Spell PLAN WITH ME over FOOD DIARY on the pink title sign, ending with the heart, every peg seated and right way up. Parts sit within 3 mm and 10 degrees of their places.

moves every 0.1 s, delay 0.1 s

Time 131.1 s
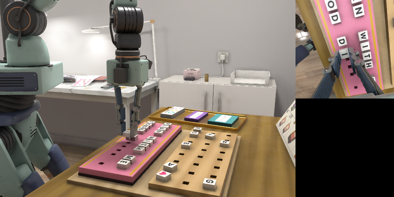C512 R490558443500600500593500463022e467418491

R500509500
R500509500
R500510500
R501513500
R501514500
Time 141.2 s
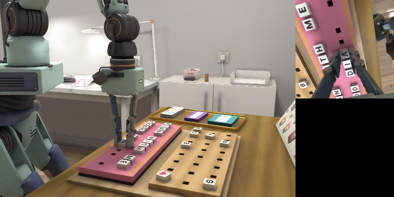C512 R487562437501600500407501537022e451415461

hold
hold
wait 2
R500494500
R500488500
R502487500500501500500
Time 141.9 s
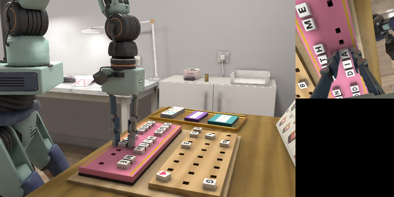C512 R487561437500600500407500537031e451415461

R506488500500504500500
R517491501500512500500e506500510
R528495502500520500500e516506512
R541498503500528500500e525511513
R550499503500534500500e530516515
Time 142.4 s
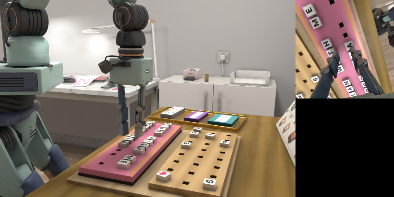C512 R494556437500600500415500552031e452414465

R555500504500537500500
R556500504500538500500
R556501504499538500500
R557503504499540499500
R555505504499539499500
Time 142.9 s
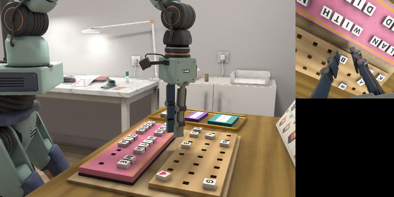C512 R524555439499600500469499595031e470426474

R553505503499537499500
R549506503499533499500
R540506502500527499500
R527504501500519499500
R514503500499510499500
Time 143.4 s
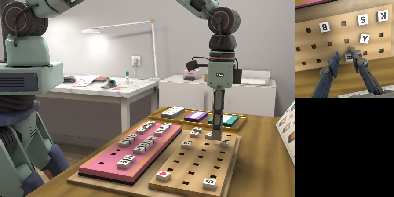C512 R551558441499600500533500594031e485446479

R506501501
R501501500500501499500
R500500499
hold
hold
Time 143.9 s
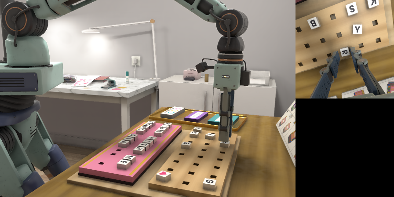C512 R555559441500600500542500591031e486449479

hold
R500506500
R500512500
R501513500
R501508500
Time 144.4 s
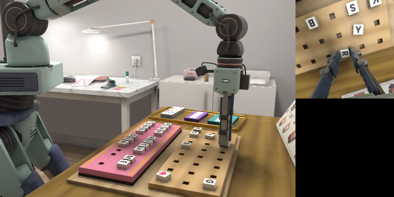C512 R555563441500600500541500591031e487451479

R500504500
hold
hold
R500500500500500500483
hold
hold
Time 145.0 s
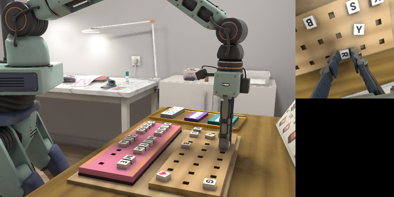C512 R555564441500600500541500591031e487452478

hold
hold
hold
hold
hold
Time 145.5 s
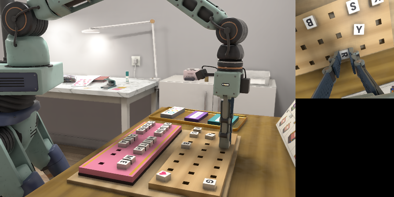C512 R555564441500600500541500591022e487452478

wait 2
R500496500
R500492500
R500488500
R499486500500501500500
R495484500500503500500
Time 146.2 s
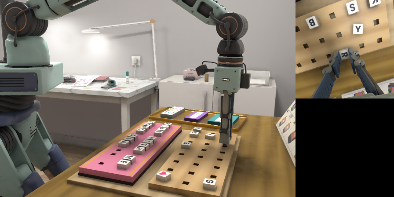C512 R555560441500600500542500591022e487451479

R489485499500506500500
R478489496500514500500
R465493493500522501500
R454496492500527501500
R448498492500531501500e484472510
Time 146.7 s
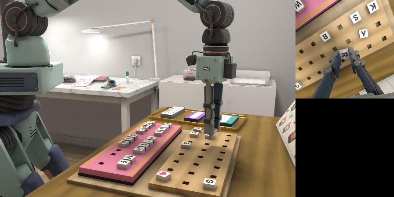C512 R543554439500600500564500577022e482440481

R445499492500534500500e484475509
R443500491500535501500e484477506
R443501491500534501500e485480503
R445502491500534501500e486484502
R444503491500535501500e487486500
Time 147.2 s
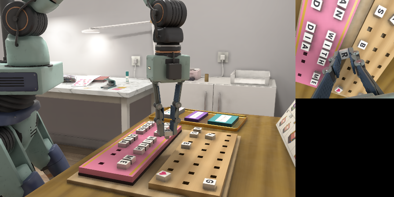C512 R512554434501600500597499523022e472425485

R446503491500533501500e488488498
R453503492500529501500e491491497
R460503493500524501500e493494497
R473502496500516501500e496497497
R485502498500509501500e498499498
